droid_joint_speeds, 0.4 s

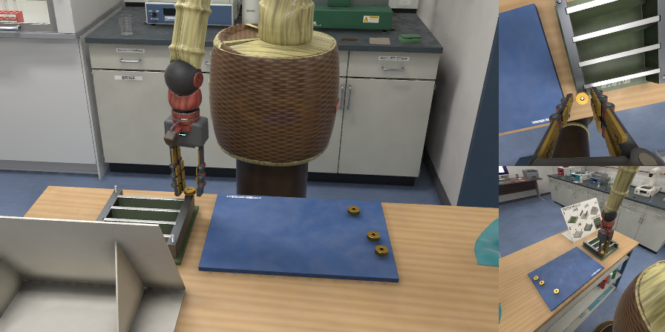R joints 102 30 39 91 0 19 167, -73 -504 77, 0 0 -100, -100 -3 0, 38. Torso joints 421. Base. Camera 407 -1542 749, -27 84 -48, 95 30 0

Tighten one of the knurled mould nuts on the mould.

[0.00, 0.00, 0.01, 0.00, 0.00, 0.01, -1.77, 0.71, 0.000, 0.000, 0.000, 0.000]
